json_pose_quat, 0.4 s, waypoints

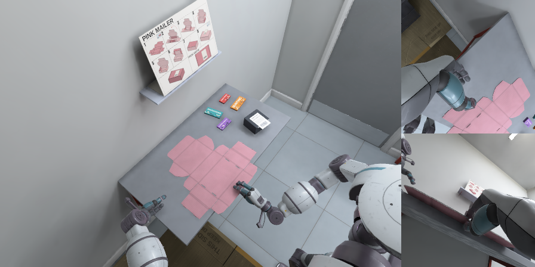R 545 -100 858, 97 -1 -23, 23 -1 97, 0, tips 22 47 152, 32 65 154, 6 66 154. L 794 247 941, -2 -93 -36, -28 -34 90, 56, tips 21 -20 153, 30 -96 154, 6 -96 154. Base. Camera 265 448 2212, 41 -42 -81, -76 -64 -5
{"right": {"position": [0.545, -0.100, 0.858], "rotation": [0.439, 0.562, 0.548, 0.437], "gripper": 0.000, "thumb": [0.022, 0.047, 0.152], "index": [0.032, 0.065, 0.154], "middle": [0.006, 0.066, 0.154]}, "left": {"position": [0.794, 0.247, 0.941], "rotation": [0.559, 0.817, -0.122, 0.073], "gripper": 0.056, "thumb": [0.021, -0.020, 0.153], "index": [0.030, -0.096, 0.154], "middle": [0.006, -0.096, 0.154]}, "base": [0.000, 0.000, 0.000]}

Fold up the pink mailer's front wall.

{"right": {"position": [0.541, -0.078, 0.889], "rotation": [0.455, 0.549, 0.536, 0.452], "thumb": [0.025, 0.073, 0.142], "index": [0.029, 0.047, 0.146], "middle": [0.007, 0.057, 0.150]}, "left": {"middle": [0.006, -0.097, 0.154]}}
